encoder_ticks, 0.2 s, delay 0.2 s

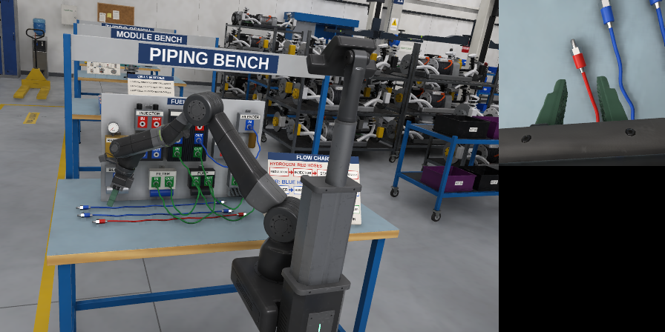R joints -49 53 61 12 50 -35, 534 495 93, 7 32 -94, 97 -23 0, 33. Torso joints 489. Base. Camera -1044 588 753, 89 -35 -30, -34 -94 11
1496,2651,2739,2186,2612,1653,33,489,0,0,2048

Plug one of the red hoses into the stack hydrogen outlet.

1491,2666,2733,2192,2606,1636,33,489,0,0,2048
